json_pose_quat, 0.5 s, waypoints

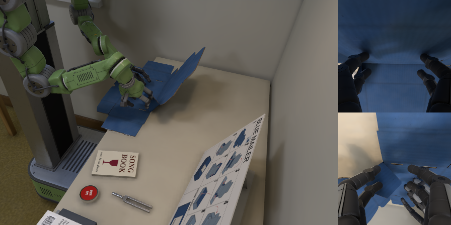R 417 -40 61, 15 42 -90, -99 0 -17, 50, tips 19 -33 147, 18 33 147, -18 33 146, -18 -33 146. L 372 86 29, 72 -3 -69, 3 100 -1, 95, tips 18 56 147, 18 -56 147, -18 -56 147, -18 56 147. Base. Camera 751 -863 802, -18 72 -67, 95 30 6
{"right": {"position": [0.417, -0.040, 0.061], "rotation": [0.208, -0.702, 0.674, 0.092], "gripper": 0.050, "thumb": [0.019, -0.033, 0.147], "index": [0.018, 0.033, 0.147], "middle": [-0.018, 0.033, 0.146], "ring": [-0.018, -0.033, 0.146]}, "left": {"position": [0.372, 0.086, 0.029], "rotation": [0.394, 0.013, 0.919, -0.009], "gripper": 0.095, "thumb": [0.018, 0.056, 0.147], "index": [0.018, -0.056, 0.147], "middle": [-0.018, -0.056, 0.147], "ring": [-0.018, 0.056, 0.147]}, "base": [0.000, 0.000, 0.000]}

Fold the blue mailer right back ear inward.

{"right": {"position": [0.416, -0.058, 0.099], "rotation": [0.207, -0.700, 0.677, 0.091], "ring": [-0.018, -0.032, 0.146]}, "left": {"position": [0.372, 0.088, 0.023], "rotation": [0.389, 0.010, 0.921, -0.008], "gripper": 0.091, "thumb": [0.020, 0.052, 0.148], "index": [0.018, -0.054, 0.148]}}
